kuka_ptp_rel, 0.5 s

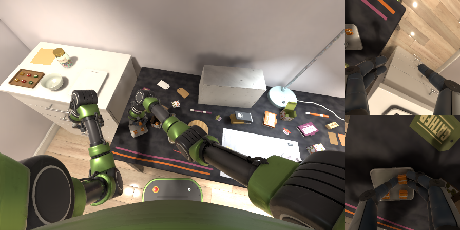R joints -38 33 48 41 -76 93, 496 198 21, 0 0 -100, 45 -89 -1, 17, tips 0 -17 146, 12 17 147, -12 17 147. L joints 20 3 110 -42 -106 -106, 426 420 130, 1 0 -100, -31 95 -1, 65, tips 0 42 142, 12 -41 142, -12 -41 143. Torso joints 637. Base. Head 0 62. Camera 97 2 874, 47 0 -88, 0 -100 0

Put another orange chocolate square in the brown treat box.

R: PTP_REL {A1 0.38, A2 -4.21, A3 16.32, A4 -1.84, A5 -6.96, A6 10.82}
R: GRIP(0.7)
R: SET_thumb({thumb_x 0.0, thumb_y 4.0, thumb_z -2.7})
R: SET_index({index_x 0.0, index_y -3.7, index_z -1.1})
R: SET_middle({middle_x 0.0, middle_y -4.5, middle_z -1.4})
L: PTP_REL {A1 -0.02, A2 -0.09, A3 0.17, A4 -0.02, A5 -0.04, A6 -0.02}
L: GRIP(65.4)
